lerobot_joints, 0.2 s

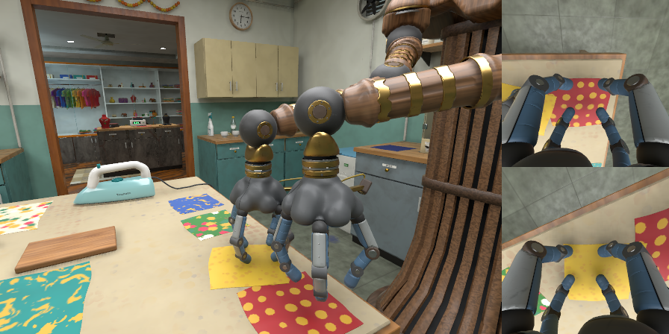R joints -36 68 83 43 -70 -78 -30, 850 -43 878, 0 0 -100, 92 39 0, 72, tips 0 -46 179, 45 0 178, 0 46 179, -46 0 179. L joints 21 72 -92 60 70 -82 -4, 830 149 915, 0 9 -100, -71 70 6, 72, tips 0 46 179, 45 0 179, 0 -45 179, -46 0 179. Torso joints 453. Camera 1134 461 1211, -46 -86 -23, -88 47 -2
{"right_j1.pos": -36.2, "right_j2.pos": 67.5, "right_j3.pos": 83.0, "right_j4.pos": 42.9, "right_j5.pos": -69.6, "right_j6.pos": -77.7, "right_j7.pos": -30.5, "right_grip.pos": 37, "right_thumb_x.pos": 0.0, "right_thumb_y.pos": -45.9, "right_thumb_z.pos": 178.8, "right_index_x.pos": 45.3, "right_index_y.pos": -0.1, "right_index_z.pos": 178.4, "right_middle_x.pos": 0.0, "right_middle_y.pos": 45.5, "right_middle_z.pos": 178.6, "right_ring_x.pos": -45.6, "right_ring_y.pos": 0.0, "right_ring_z.pos": 178.7, "left_j1.pos": 21.3, "left_j2.pos": 71.5, "left_j3.pos": -91.7, "left_j4.pos": 60.2, "left_j5.pos": 70.4, "left_j6.pos": -82.4, "left_j7.pos": -3.6, "left_grip.pos": 37, "left_thumb_x.pos": 0.0, "left_thumb_y.pos": 46.0, "left_thumb_z.pos": 179.0, "left_index_x.pos": 45.3, "left_index_y.pos": 0.0, "left_index_z.pos": 179.0, "left_middle_x.pos": 0.0, "left_middle_y.pos": -45.3, "left_middle_z.pos": 179.0, "left_ring_x.pos": -45.8, "left_ring_y.pos": 0.0, "left_ring_z.pos": 179.0, "t1.pos": 453.1}

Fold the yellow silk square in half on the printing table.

{"right_j1.pos": -35.7, "right_j2.pos": 67.2, "right_j3.pos": 82.9, "right_j4.pos": 41.8, "right_j5.pos": -69.5, "right_j6.pos": -77.2, "right_j7.pos": -30.0, "right_grip.pos": 37, "right_thumb_x.pos": 0.0, "right_thumb_y.pos": -46.1, "right_thumb_z.pos": 178.8, "right_index_x.pos": 45.4, "right_index_y.pos": 0.0, "right_index_z.pos": 179.3, "right_middle_x.pos": 0.0, "right_middle_y.pos": 45.4, "right_middle_z.pos": 179.3, "right_ring_x.pos": -45.4, "right_ring_y.pos": 0.0, "right_ring_z.pos": 179.3, "left_j1.pos": 21.2, "left_j2.pos": 71.5, "left_j3.pos": -91.7, "left_j4.pos": 60.0, "left_j5.pos": 70.4, "left_j6.pos": -82.3, "left_j7.pos": -3.7, "left_grip.pos": 37, "left_thumb_x.pos": 0.0, "left_thumb_y.pos": 45.9, "left_thumb_z.pos": 179.0, "left_index_x.pos": 45.4, "left_index_y.pos": 0.0, "left_index_z.pos": 179.1, "left_middle_x.pos": 0.0, "left_middle_y.pos": -45.4, "left_middle_z.pos": 179.2, "left_ring_x.pos": -46.1, "left_ring_y.pos": 0.0, "left_ring_z.pos": 179.1, "t1.pos": 453.0}
